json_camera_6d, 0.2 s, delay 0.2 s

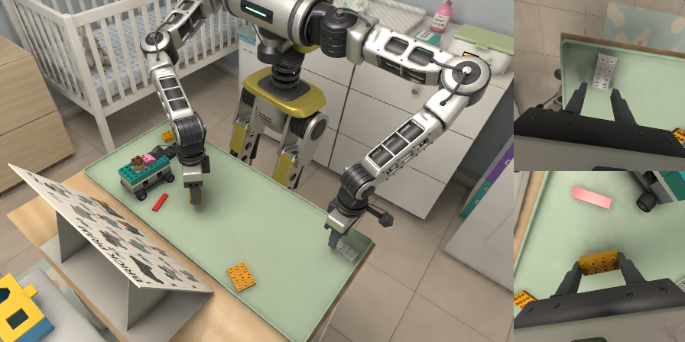R -170 53 966, -5 70 71, -17 -70 69, 63. L 209 169 898, -4 70 71, -69 50 -53, 44. Base. Camera 787, 4 -70 -71
{"right": {"position": [-0.170, 0.053, 0.966], "rotation": [-0.984, 0.088, -0.154, -0.171, -0.705, 0.688], "gripper": 0.063}, "left": {"position": [0.209, 0.169, 0.898], "rotation": [0.725, 0.509, -0.463, -0.687, 0.497, -0.529], "gripper": 0.044}, "base": [0.000, 0.000, 0.000]}

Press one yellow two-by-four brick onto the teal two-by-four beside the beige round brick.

{"right": {"position": [-0.230, -0.001, 0.929], "rotation": [-0.913, 0.263, -0.313, -0.407, -0.664, 0.628], "gripper": 0.053}, "left": {"position": [0.209, 0.170, 0.898], "rotation": [0.725, 0.509, -0.464, -0.687, 0.497, -0.530], "gripper": 0.044}, "base": [0.000, 0.000, 0.000]}
